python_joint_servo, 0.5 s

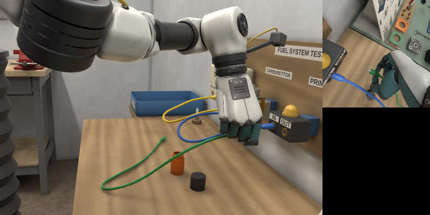R joints -2 61 93 46 -93 141, 369 -591 159, 41 18 -89, -62 -66 -42, 2, tips 18 34 106, 19 56 107, 6 46 62, -10 43 55, -22 42 51. Torso joints 445. Base. Camera -197 -797 368, 78 57 -25, 60 -80 3
arm.servo_j([-0.028, 1.064, 1.630, 0.804, -1.626, 2.459])
arm.gripper.move(0.002)
arm.move_thumb(0.018, 0.034, 0.106)
arm.move_index(0.019, 0.056, 0.107)
arm.move_middle(0.006, 0.046, 0.062)
arm.move_ring(-0.010, 0.043, 0.055)
arm.move_little(-0.022, 0.042, 0.051)
torso.move(0.445)
base.move(0.000, 0.000, 0.000)

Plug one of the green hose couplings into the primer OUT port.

arm.servo_j([-0.042, 1.078, 1.635, 0.818, -1.616, 2.467])
arm.gripper.move(0.000)
arm.move_thumb(0.018, 0.040, 0.104)
arm.move_index(0.020, 0.049, 0.103)
arm.move_little(-0.021, 0.042, 0.051)
